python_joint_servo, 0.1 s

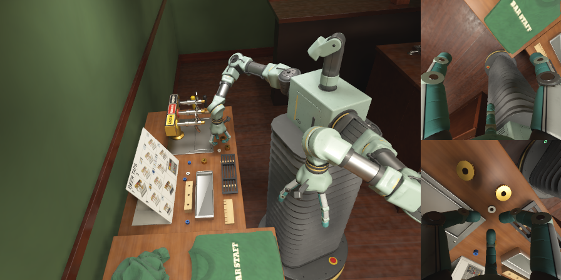R joints 75 78 -111 113 -128 69 117, 335 -438 64, -1 0 -100, 9 100 0, 34, tips 0 -28 133, 21 12 132, -20 12 133. L joints 129 71 -97 121 -116 140 -33, 334 358 450, 0 0 -100, 84 -54 0, 142, tips 0 82 147, 71 -41 147, -71 -41 147. Torso joints 427. Base. Camera 758 808 1204, -22 -73 -65, -93 35 -8
right.servo_j([1.302, 1.357, -1.933, 1.964, -2.232, 1.211, 2.035])
right.gripper.move(0.034)
right.move_thumb(0.000, -0.028, 0.133)
right.move_index(0.021, 0.012, 0.132)
right.move_middle(-0.020, 0.012, 0.133)
left.servo_j([2.259, 1.235, -1.688, 2.108, -2.033, 2.447, -0.575])
left.gripper.move(0.142)
left.move_thumb(0.000, 0.082, 0.147)
left.move_index(0.071, -0.041, 0.147)
left.move_middle(-0.071, -0.041, 0.147)
torso.move(0.427)
base.move(0.000, 0.000, 0.000)

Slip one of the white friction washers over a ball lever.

right.servo_j([1.260, 1.302, -1.950, 1.914, -2.236, 1.145, 2.164])
right.gripper.move(0.031)
right.move_thumb(0.000, -0.024, 0.133)
right.move_index(0.020, 0.012, 0.133)
left.servo_j([2.262, 1.235, -1.688, 2.108, -2.033, 2.451, -0.577])
